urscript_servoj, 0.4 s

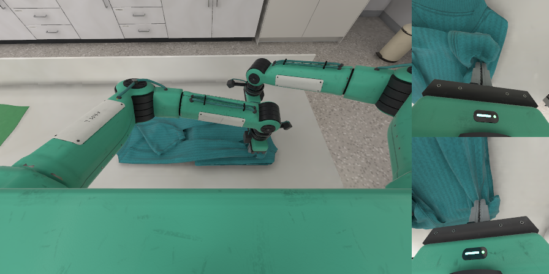R joints 78 36 -101 90 80 -72 -34, 613 -186 876, 0 0 -100, 100 1 0, 2. L joints 69 -6 -98 88 69 -84 7, 420 -180 874, 0 0 -100, -100 -1 0, 2. Torso joints 717. Base. Head 0 60. Camera 123 -2 1491, 50 0 -87, 0 -100 0
servoj([1.3632, 0.6198, -1.7635, 1.5643, 1.3929, -1.2609, -0.5875]) # right
rq_move(250) # right
servoj([1.2031, -0.1056, -1.7138, 1.5295, 1.2065, -1.4600, 0.1192]) # left
rq_move(250) # left
set_torso([0.717])
set_base([0.000, 0.000, 0.0000])
set_head([0.0007, 1.0487])

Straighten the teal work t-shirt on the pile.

servoj([1.3649, 0.6831, -1.7622, 1.5677, 1.4002, -1.2539, -0.6489]) # right
rq_move(255) # right
servoj([1.1915, -0.1936, -1.7059, 1.4293, 1.2067, -1.4626, 0.1056]) # left
rq_move(255) # left
set_base([0.000, 0.000, -0.0001])
set_head([0.0008, 1.0463])
